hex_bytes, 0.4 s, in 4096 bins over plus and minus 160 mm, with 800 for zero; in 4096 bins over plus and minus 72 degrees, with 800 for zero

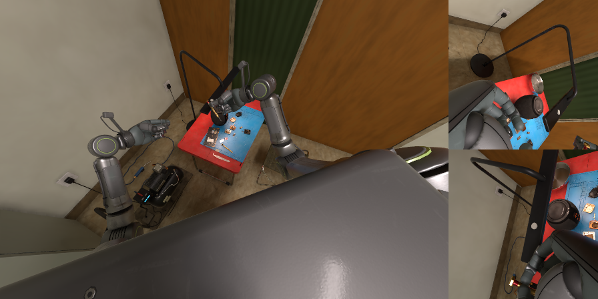R -69 460 503, -92 30 -24, 1 66 76, 0, tips 21 46 127, 22 65 129, 8 54 75, -12 51 67, -26 50 60. L -226 486 427, 95 10 29, 29 -56 -77, 11, tips 21 -35 128, 21 -76 130, 8 -51 88, -12 -48 78, -26 -46 71. Camera 804, 0 85 52, 100 0 0

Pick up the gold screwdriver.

91967FC2390286E7BCFFF8008008008008008008008008008008008008008008007E98C278681D8E47B0E86800800800800800800800800800800800800800800800
